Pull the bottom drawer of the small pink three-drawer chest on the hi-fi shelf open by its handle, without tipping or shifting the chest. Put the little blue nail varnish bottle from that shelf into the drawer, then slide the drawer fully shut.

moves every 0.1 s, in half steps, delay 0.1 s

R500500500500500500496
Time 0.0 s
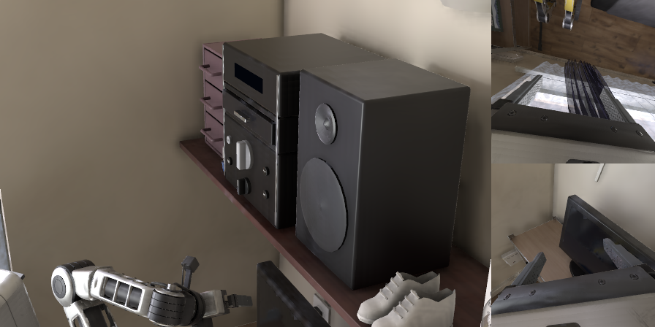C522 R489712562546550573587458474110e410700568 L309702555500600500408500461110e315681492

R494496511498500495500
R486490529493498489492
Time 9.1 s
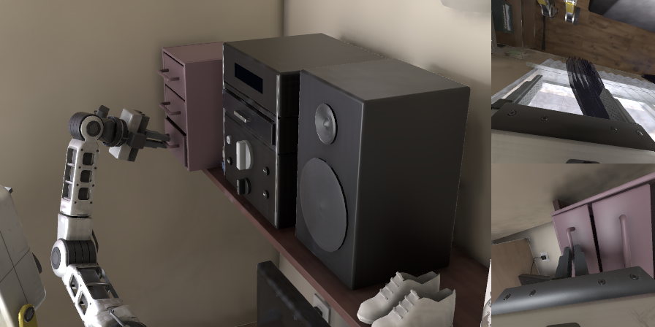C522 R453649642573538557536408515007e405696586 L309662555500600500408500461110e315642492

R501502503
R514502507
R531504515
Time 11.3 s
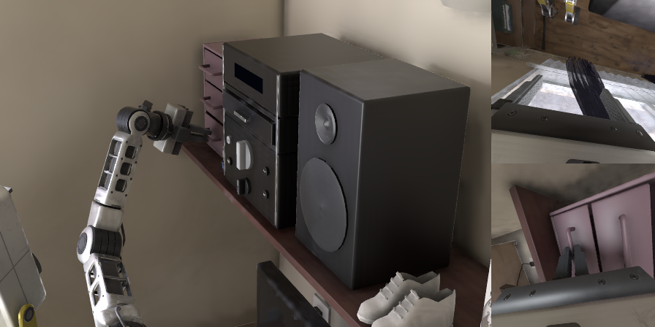C522 R477649653573537558535407514007e419692591 L309662555500600500408500461110e315642492

R487510495e497508501
R485510495
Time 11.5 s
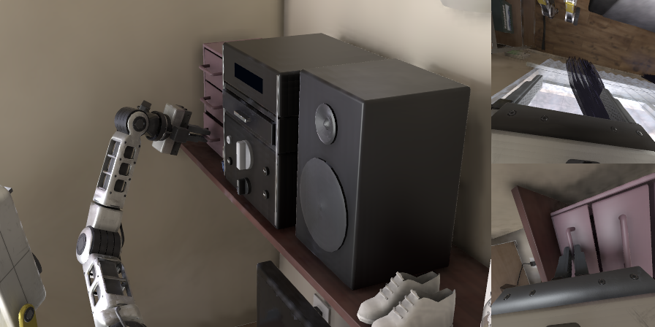C522 R476649652573536558535407514007e418693591 L309662555500600500408500461110e315642492

R487510495
R487510495
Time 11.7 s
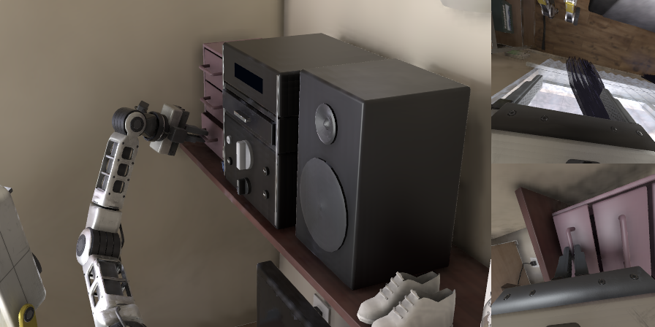C522 R475649652573536558535407514007e418693591 L309662555500600500408500461110e315642492

R489510496
R491510497
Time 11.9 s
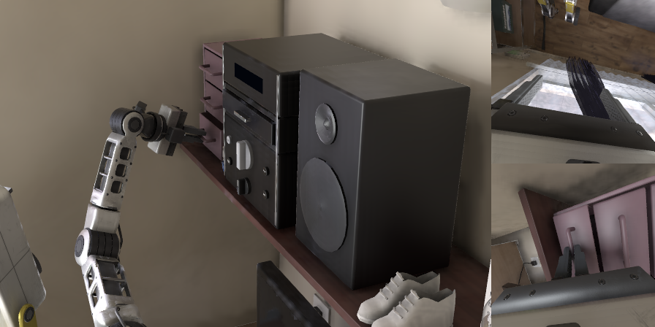C522 R474649651573536558535407514007e417693591 L309662555500600500408500461110e315642492

hold
hold
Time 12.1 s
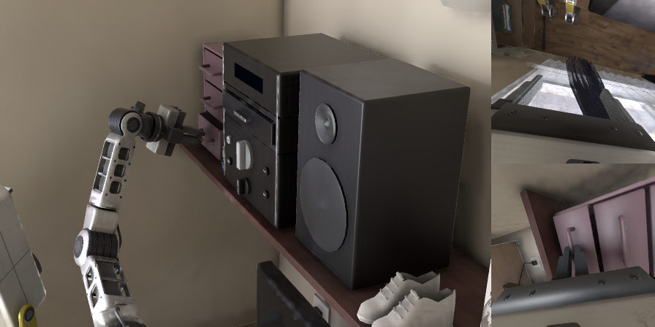C522 R473649651573536558535407514007e417693591 L309662555500600500408500461110e315642492

hold
R494512498
R489514496
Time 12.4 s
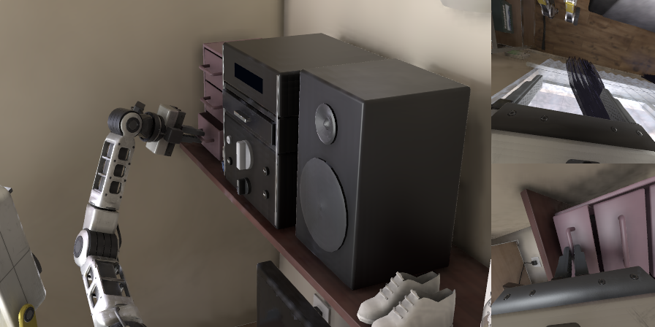C522 R473649651573536558535407514007e417693591 L309662555500600500408500461110e315642492

R479514493
R470512488
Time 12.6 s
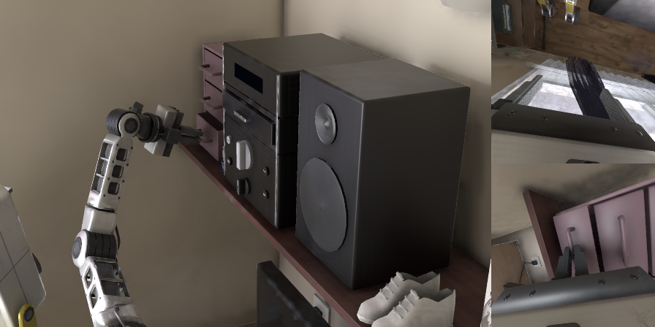C522 R471649650573536558534407514007e415694591 L309662555500600500408500461110e315642492

R465512486
R463512485
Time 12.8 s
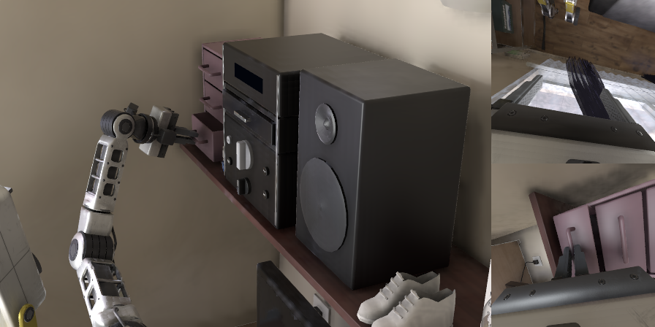C522 R467649649573536558534407514007e413695590 L309662555500600500408500461110e315642492

R463510485
R461506484
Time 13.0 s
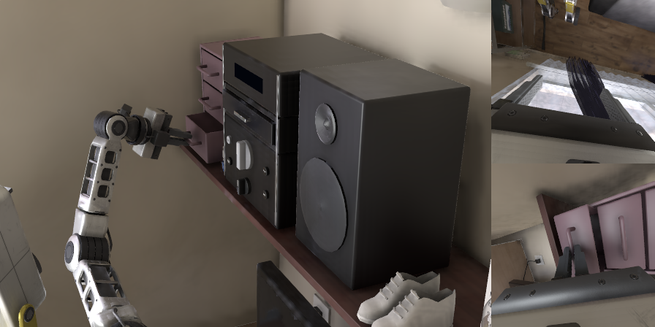C522 R464650647573537558535407514007e411696589 L309662555500600500408500461110e315642492

R459506484
R459504484
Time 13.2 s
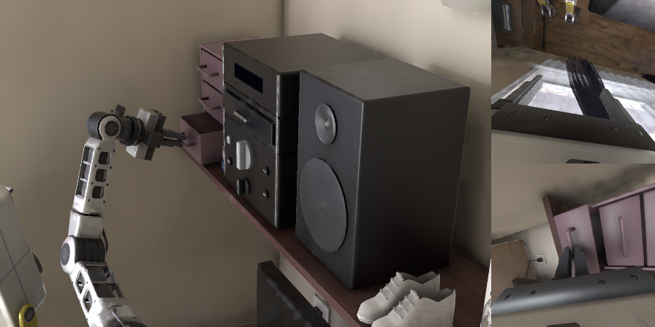C522 R460650646573537558535408515007e409696588 L309662555500600500408500461110e315642492

R460504486
R464504487
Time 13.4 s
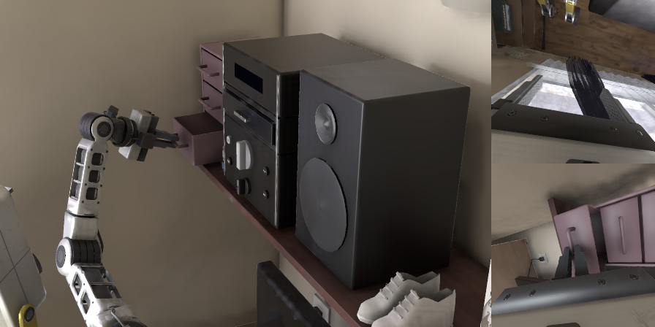C522 R456650644573537557536408515007e407696587 L309662555500600500408500461110e315642492

R470504489
R475504491
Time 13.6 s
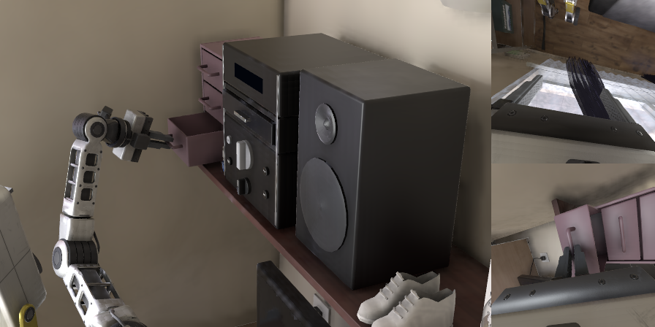C522 R454650643573537557536408515007e405696586 L309662555500600500408500461110e315642492

R487500495
R496498501497500501521
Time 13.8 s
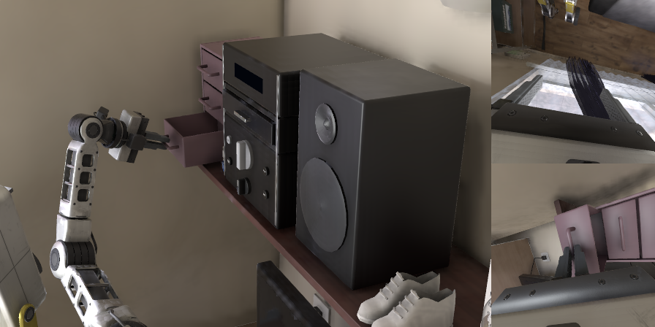C522 R452650642573538557536408515007e405696586 L309662555500600500408500461110e315642492

R499500502
R500502500500500500500
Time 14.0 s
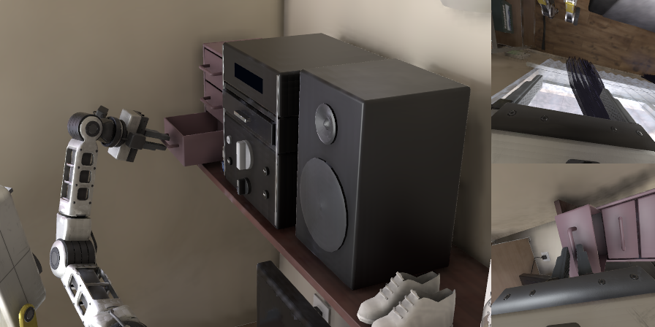C522 R452650643573538557536408516028e405696586 L309662555500600500408500461110e315642492

hold
hold
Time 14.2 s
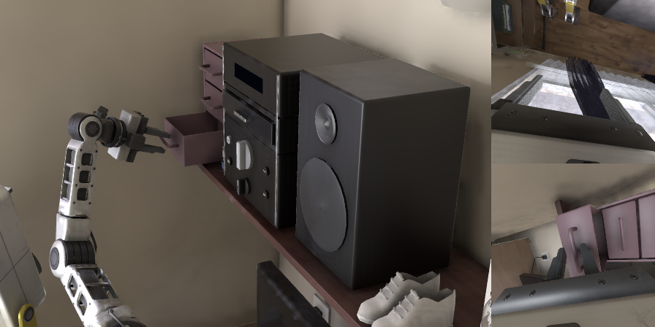C522 R452650643573538557536408515028e405696586 L309662555500600500408500461110e315642492

hold
R484490486500502500500
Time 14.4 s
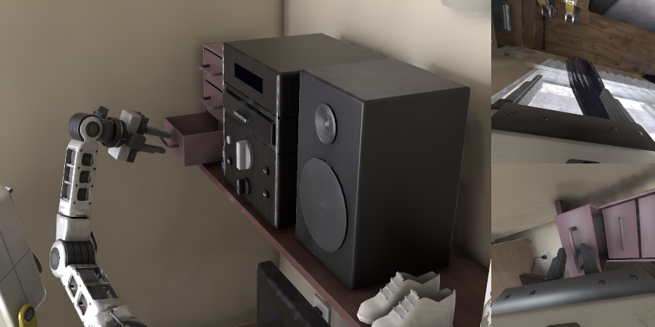C522 R452650642573538557536408515028e405696586 L309662555500600500408500461110e315642492

R473482469503504503500
R484478456509512512500
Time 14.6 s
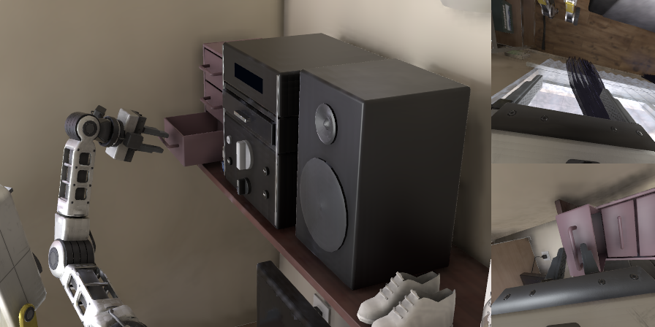C522 R450649641573538557537408515028e404695585 L309662555500600500408500461110e315642492

R502480452513520517500e505480498
R514484454516526520500
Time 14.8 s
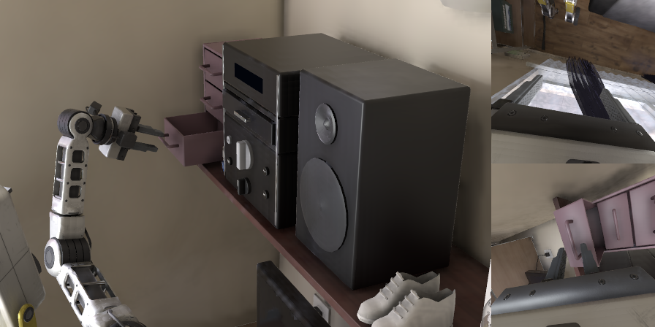C522 R449646634575540553544410507028e403692584 L309662555500600500408500461110e315642492

R518488455517526523500
R517488457517526523500
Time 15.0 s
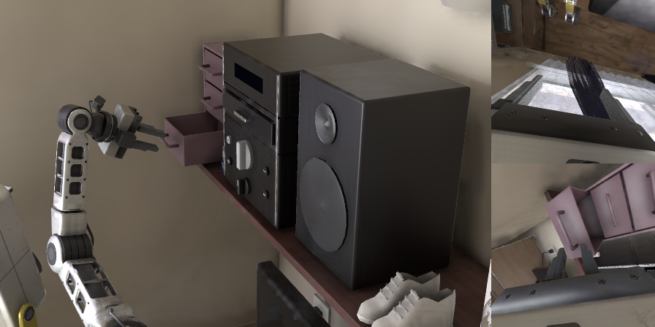C522 R451644629576544548551414496028e404690584 L309662555500600500408500461110e315642492

R518488460518526521500
R523490466516526520500
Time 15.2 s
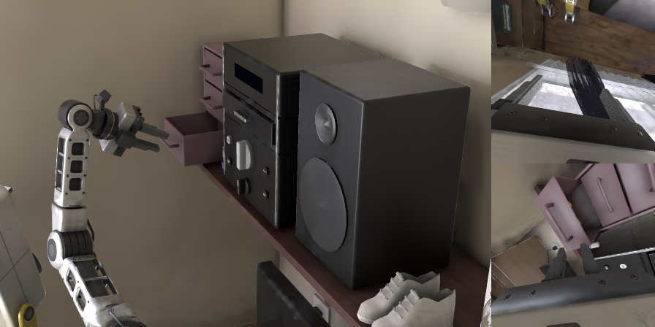C522 R453643625577547544557419485028e405687583 L309662555500600500408500461110e314642492

R523492470515526522500e509472493
R524494474517526523500e506470489
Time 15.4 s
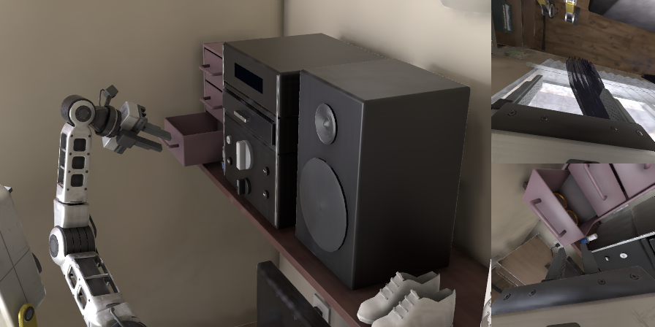C522 R456642622577551539562426475028e407684583 L309662555500600500408500461110e314642492

R523494476518526521500e508472490
R526496481518526521500e508470490
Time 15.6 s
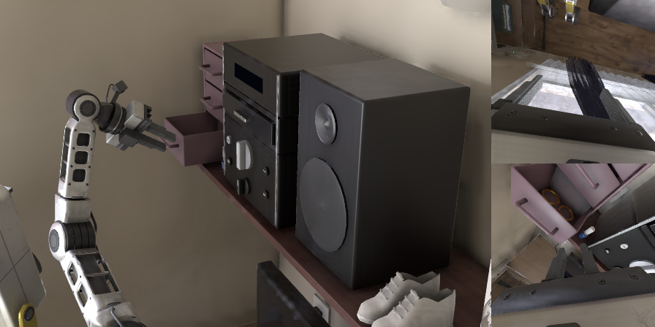C522 R458641619576554535565433464028e407681582 L309662555500600500408500461110e315642492

R528498487518526521500e512468491
R529498491518524521500e512468489
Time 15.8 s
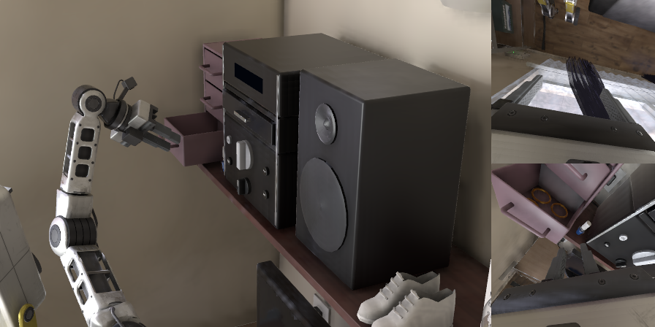C522 R461641617575558532566441453028e408677580 L309662555500600500408500461110e315642492

R531498496518524521500e517466489
R532498499518526521500e521464488
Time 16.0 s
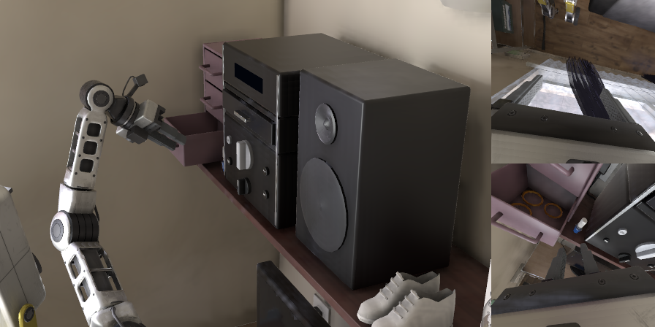C522 R464641617573561530566448445028e409676580 L309662555500600500408500461110e315642492

R535500504518526521500e524462487
R535502508518524521500e525460488
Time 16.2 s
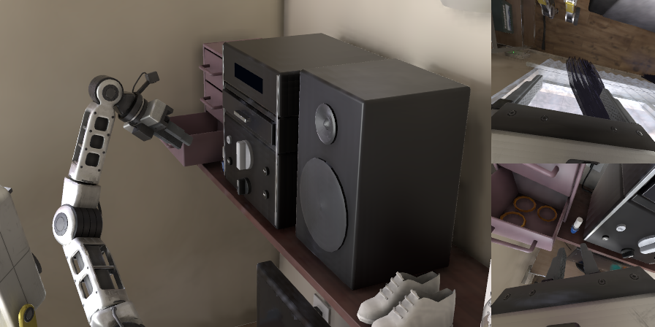C522 R467641617571565527564457436028e411672579 L309662555500600500408500461110e315642492

R537500511518524521500e532460486
R539500516518526521500e545464492
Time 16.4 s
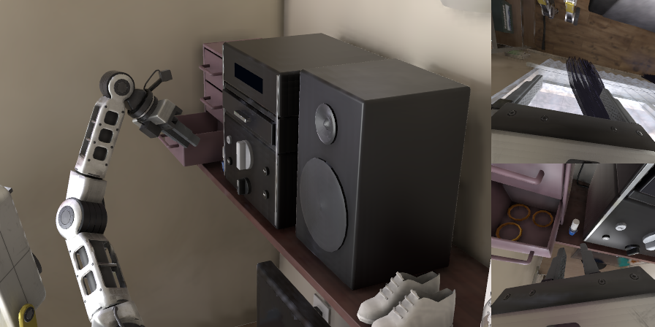C522 R472641618567570524559469426028e416666576 L309662555500600500408500461110e315642492

R540502520518526521500
R541502523517524519500
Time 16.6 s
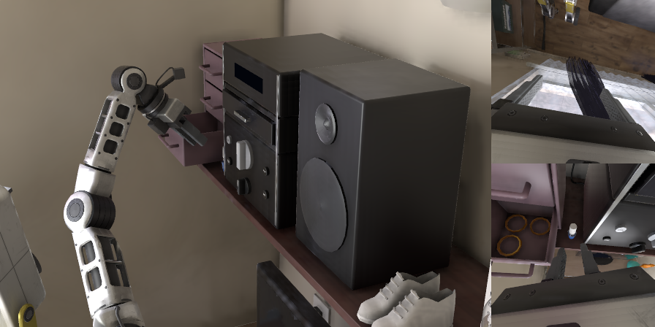C522 R476641620564573523555477420028e419664576 L309662555500600500408500461110e315642492

R537500521517522519500
R526500516514516515500
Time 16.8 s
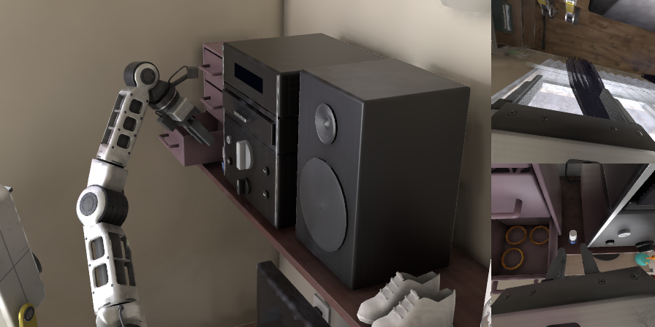C522 R481641623560577522547488413028e429659576 L309662555500600500408500461110e314642492

R518500510509510510500
R509500505505506504500
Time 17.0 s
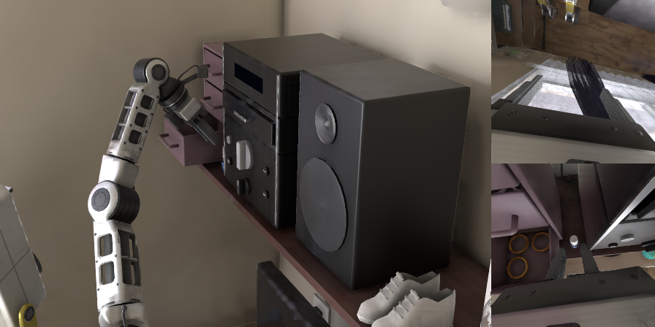C522 R483641624558579522544493411028e433657575 L309662555500600500408500461110e314642492

hold
hold
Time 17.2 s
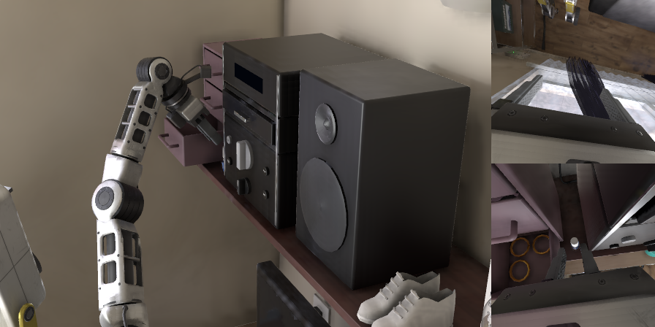C522 R483641624558579522543494410028e434657575 L309662555500600500408500461110e314642492

R504506501499506497500
R510514501499512496500
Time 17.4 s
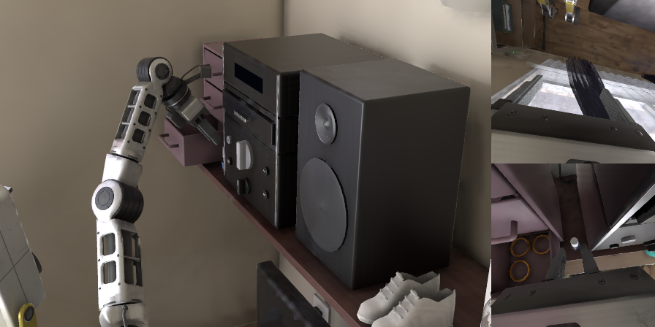C522 R484641624558578521542493409028e434658575 L309662555500600500408500461110e314642492

R516520502501512496500
R518522502501508496500
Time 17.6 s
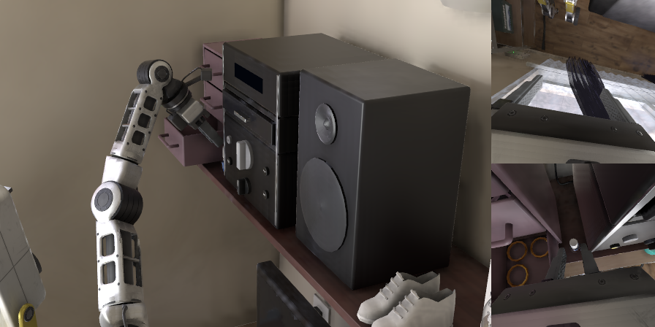C522 R485644624560577519537493407028e432660577 L309662555500600500408500461110e314642492

R520524503
R520524505501502498500
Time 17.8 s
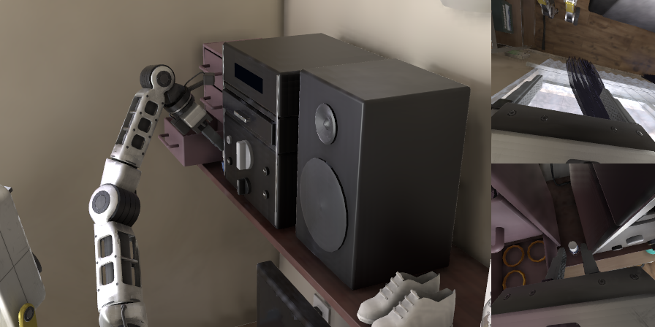C522 R487646625562577518536493407028e432661578 L309662555500600500408500461110e314642492

R515520505
R509514503
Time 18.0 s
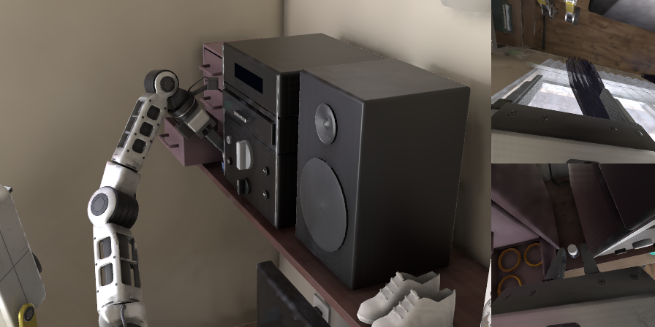C522 R489649625562576518535493407028e430665581 L309662555500600500408500461110e314642492

R506508502
hold
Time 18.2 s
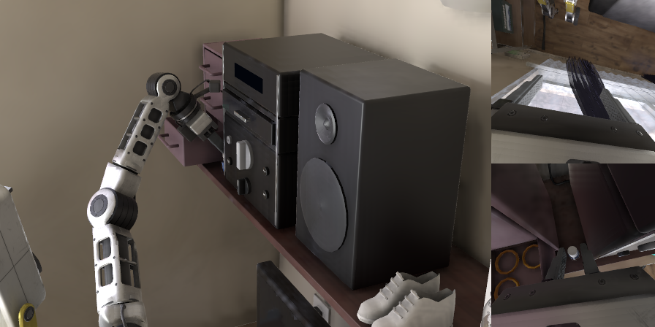C522 R490649625562576518535493407028e430665581 L309662555500600500408500461110e314642492

R500500500
R500500500500500500484
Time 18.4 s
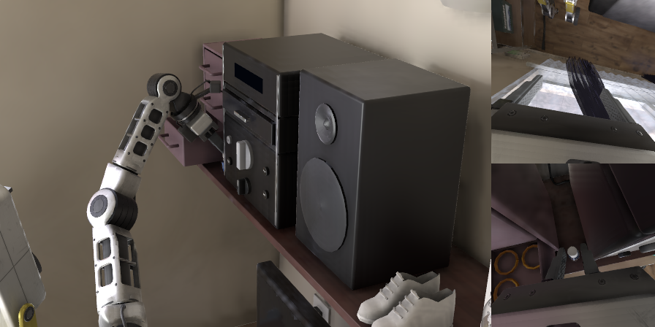C522 R490650626562576518535493407028e430665581 L309662555500600500408500461110e314642492

hold
hold
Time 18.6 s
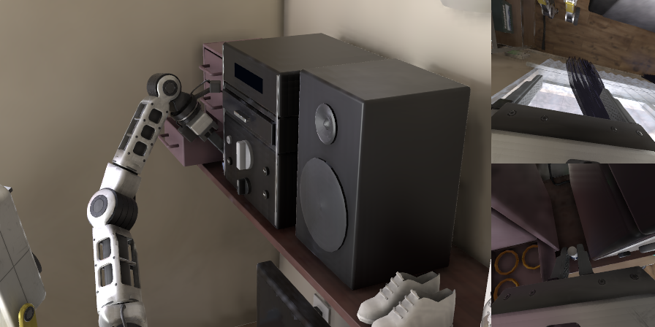C522 R490650626562576518535493407016e430665581 L309662555500600500408500461110e314642492

hold
R500500500498500499496
hold
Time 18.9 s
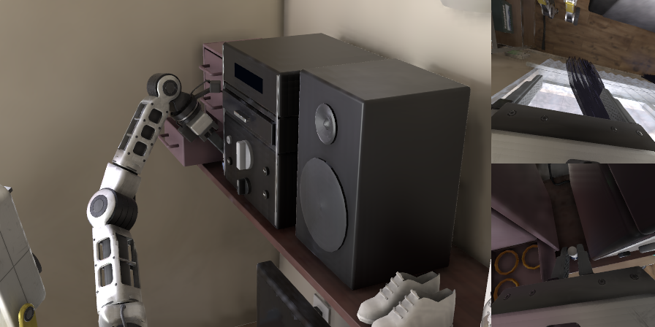C522 R490650626562576518535493407016e430665581 L309662555500600500408500461110e314642492

hold
hold
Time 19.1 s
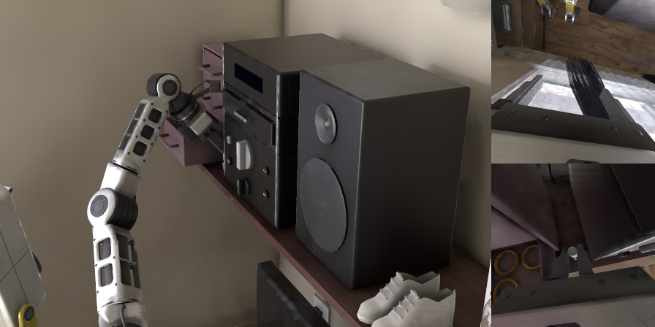C522 R490650626562576517535492407016e430665581 L309662555500600500408500461110e314642492

R492484497502498501500
R486468497504492499500
R481458500508482496500
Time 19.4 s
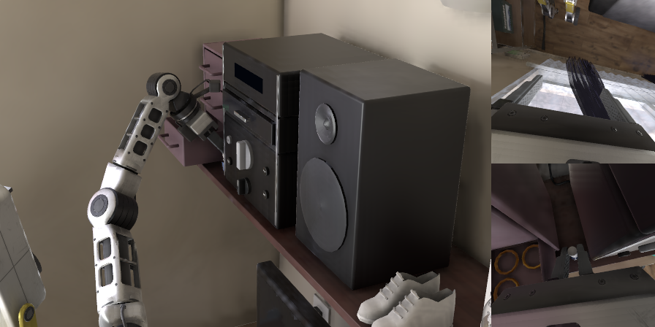C522 R489647625562576519536493407016e430663579 L309662555500600500408500461110e314642492

R480454503508474494500
R475450506511470493500
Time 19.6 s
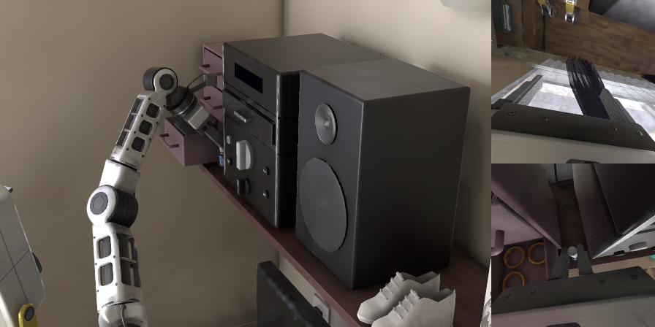C522 R487643625561575526543495410016e430660577 L309662555500600500408500461110e314642492

R473446505512470491500
R469440504512470491500
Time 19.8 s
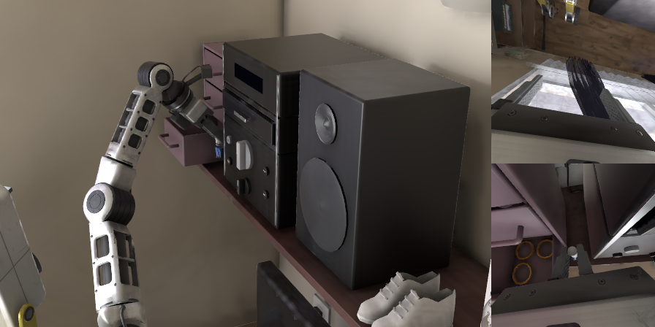C522 R485639626560573533551497414016e429659576 L309662555500600500408500461110e314642492

R469440504511472493500
R474450502508480496500
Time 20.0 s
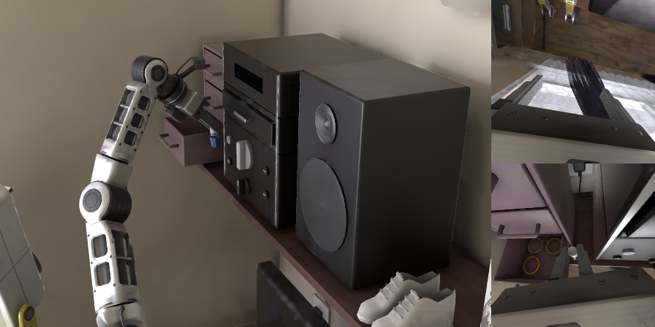C522 R482632626558569543560499420016e428656572 L309662555500600500408500461110e315642492

R482466502505486498500
R491484501
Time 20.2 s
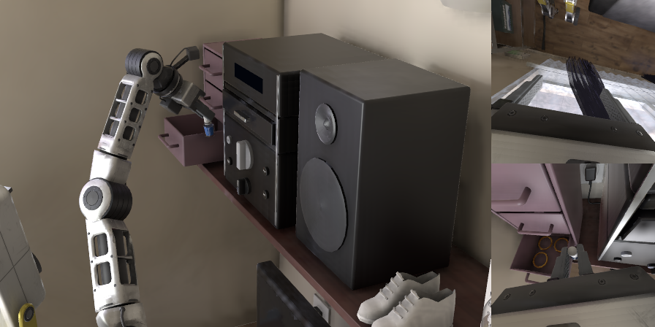C522 R479626626556567549566500425016e430653569 L309662555500600500408500461110e314642492

R497496501
hold
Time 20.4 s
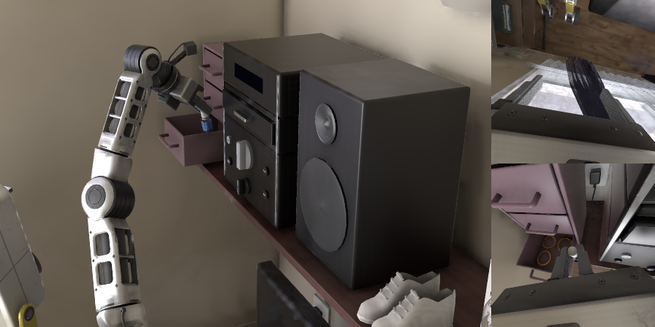C522 R477624627554566552569500428016e431652567 L309662555500600500408500461110e314642492

hold
R497500509503492499500
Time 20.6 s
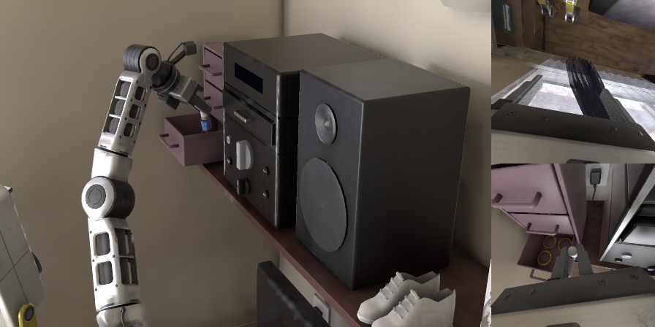C522 R477624627554566552569500427016e431652567 L309662555500600500408500461110e314642492

R490500522503482499500
R482500534501474498500
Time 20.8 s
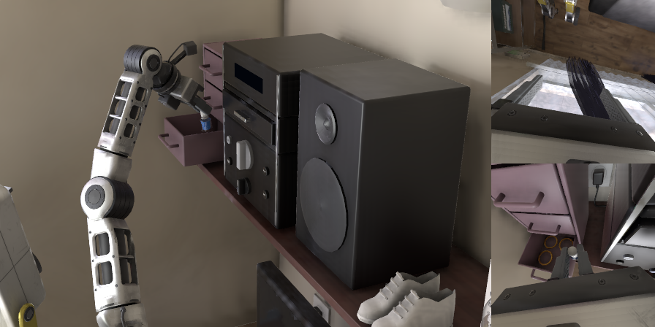C522 R477625628552565555572501430016e431652568 L309662555500600500408500461110e314642492

R480500540503468499500
R478500543503464499500
